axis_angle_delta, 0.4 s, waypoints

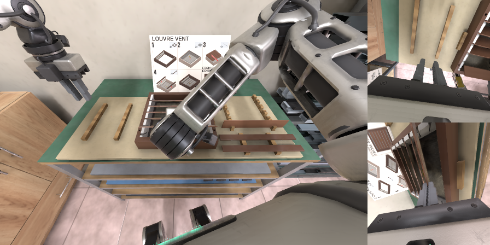R 374 -82 117, 66 -20 -72, -69 20 -69, 2. L 522 195 199, 0 0 -100, -29 -96 0, 20. Base. Head -17 49. Camera 115 -22 441, 63 -20 -75, -29 -96 0

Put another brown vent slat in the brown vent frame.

right position: 0.6 0.3 -1.0; rotation: 0.09 -0.99 0.05 0.2; gripper: 0.0
left position: 0.0 -0.1 0.0
base: 0.0 0.0 0.0
